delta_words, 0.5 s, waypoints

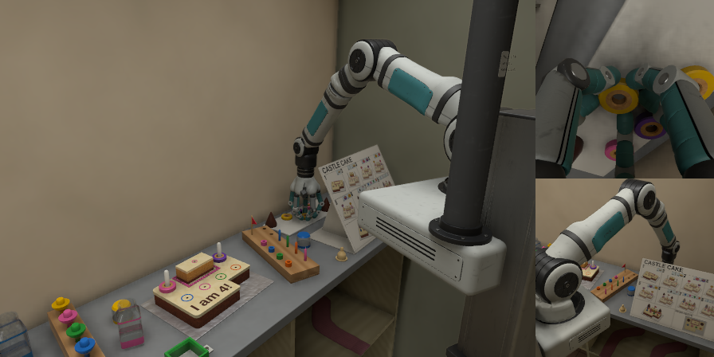R 126 558 1272, 0 100 0, -47 0 88, 34, tips 0 -20 147, 15 -5 147, 13 17 147, -20 27 147, -32 -11 147. Camera 1441, 0 31 95, 100 1 0

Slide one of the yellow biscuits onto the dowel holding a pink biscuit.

R right 1 down 1 tipaway 0 close 18t500509495i488504493m492490493r509488494l513505495
